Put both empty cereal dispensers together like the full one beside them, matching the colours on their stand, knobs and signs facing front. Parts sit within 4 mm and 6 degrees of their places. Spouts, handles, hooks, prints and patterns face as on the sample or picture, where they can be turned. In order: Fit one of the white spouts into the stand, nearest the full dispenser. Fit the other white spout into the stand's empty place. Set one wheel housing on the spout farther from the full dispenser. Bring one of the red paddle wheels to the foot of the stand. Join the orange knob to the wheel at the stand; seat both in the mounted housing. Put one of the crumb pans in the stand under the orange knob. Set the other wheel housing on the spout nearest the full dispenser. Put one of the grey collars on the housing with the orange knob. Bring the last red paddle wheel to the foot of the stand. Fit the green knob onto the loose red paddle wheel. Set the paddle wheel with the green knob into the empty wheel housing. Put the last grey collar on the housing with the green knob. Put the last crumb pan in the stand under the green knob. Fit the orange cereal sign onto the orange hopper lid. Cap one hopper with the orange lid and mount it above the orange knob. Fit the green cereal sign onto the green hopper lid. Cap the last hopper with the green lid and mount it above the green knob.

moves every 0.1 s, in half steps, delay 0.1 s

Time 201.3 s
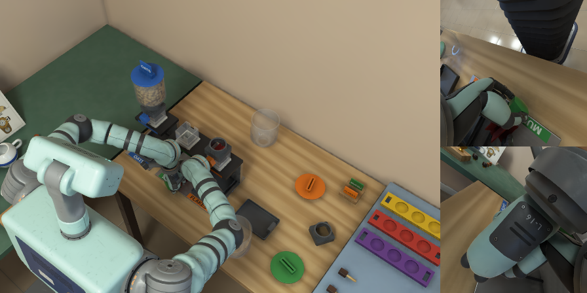C553 R463856481493600500452496588043t513511604i518566605m503567605e506799394 L454859474473586543451449570017t515481604i514440605m505462553e389786479

R509474482t500501500
R515474468
R521472456t500498500i500503500m500503500 L503496501
R528474444t500492500i500509500m500508500 L502474499
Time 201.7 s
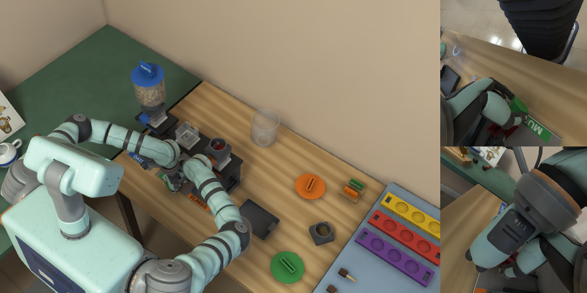C553 R466851476493600500452496588042t513512604i518566605m503567605e513798389 L454859474474586544450449570017t515481604i514440605m505462553e388785479

R536476433t500486500i500514500m500513500 L500446500499498503500
R558482427t500487500i500513500m500513500 L498422496499494503500
R579490425500502500500 L496404493500492500500
R593496432 L496392495499492498500
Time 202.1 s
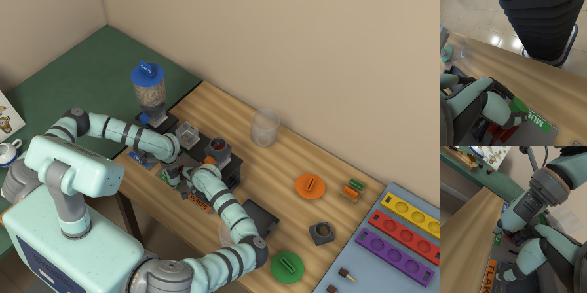C553 R477847462493600501452496588069t512499604i518581606m503580606e527797374 L454846474473586544448449569017t515481604i513440605m505462553e386776483

R601500439499502498500 L492386502499492498500
R605504446499504498500 L492386511499490498500t504463482i506537481
R609504453498506501500 L492388520501490497500
R609504460497508499500 L494390529501488497500
